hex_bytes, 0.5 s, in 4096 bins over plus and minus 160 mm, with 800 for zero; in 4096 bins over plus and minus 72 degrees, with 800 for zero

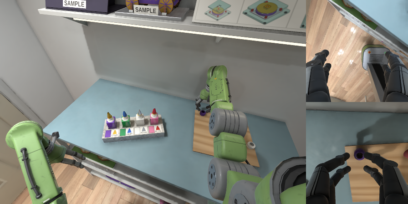R 318 619 563, 0 100 0, 96 0 -29, 32, tips 19 -24 147, 18 24 147, -18 24 147, -18 -24 146. L -392 612 217, 0 100 0, 99 0 17, 126, tips 18 74 147, 18 -74 147, -18 -74 147, -18 74 147. Base. Head -10 45. Camera 687, 0 71 71, 100 0 0

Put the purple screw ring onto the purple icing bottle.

82B83F8218097FE7DFBFB800800800800800800800800800800800800800800800800800800000800800800800800800800800800800800800800800800800800
